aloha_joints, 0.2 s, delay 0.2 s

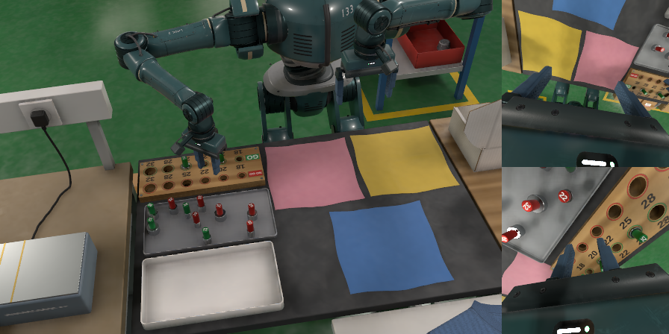R joints 110 83 -115 119 -90 85 -105, 358 -377 97, -1 0 -100, -63 -77 1, 40. L joints 119 17 -91 89 -62 98 -107, 416 23 314, 0 0 -100, 0 -100 0, 110. Torso joints 369. Base. Camera 1358 -334 1097, -70 5 -72, 15 99 -7
[2.077, 0.298, -1.581, 1.546, -1.088, 1.716, -1.860, 1.00, 1.925, 1.444, -2.014, 2.077, -1.572, 1.483, -1.833, 0.36, 0.369, 0.000, 0.000, 0.000]

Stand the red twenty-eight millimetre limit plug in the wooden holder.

[2.079, 0.297, -1.579, 1.542, -1.085, 1.720, -1.862, 1.00, 1.903, 1.126, -2.036, 1.886, -1.481, 1.379, -1.739, 0.36, 0.367, 0.000, 0.000, 0.000]
